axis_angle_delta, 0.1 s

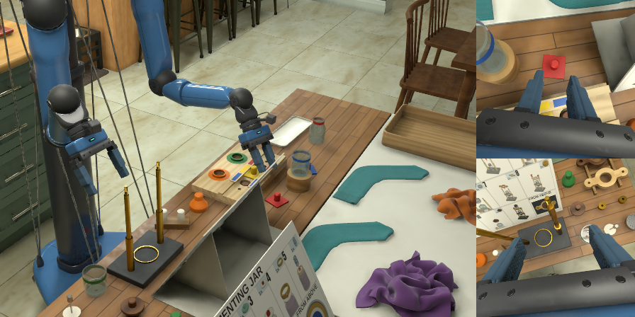R 404 -395 275, 60 -8 -80, -13 -99 0, 94. L 595 125 104, 58 -23 -78, -36 -93 0, 36. Base. Camera 1251 -1352 1133, -39 75 -53, 88 48 4

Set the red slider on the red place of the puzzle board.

left position: 1.0 -0.4 -1.2; gripper: 3.0
base: 0.0 0.0 0.0
